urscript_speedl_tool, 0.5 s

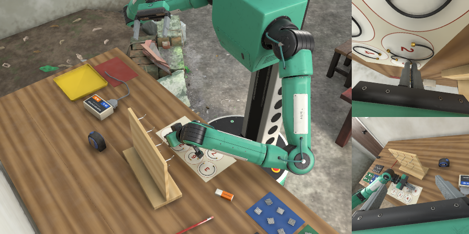R -110 714 1121, -11 53 -84, -91 28 30, 110. L -46 1064 937, -43 68 59, -80 0 -59, 4. Camera 1081, -2 71 70, 100 2 0

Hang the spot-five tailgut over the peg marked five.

speedl(in_tool([0.000, 0.000, 0.000, 0.00, 0.00, 0.00]), a=5) # right
rq_move(0) # right
speedl(in_tool([-0.026, -0.009, 0.002, 0.01, 0.02, 0.04]), a=5) # left
rq_move(244) # left
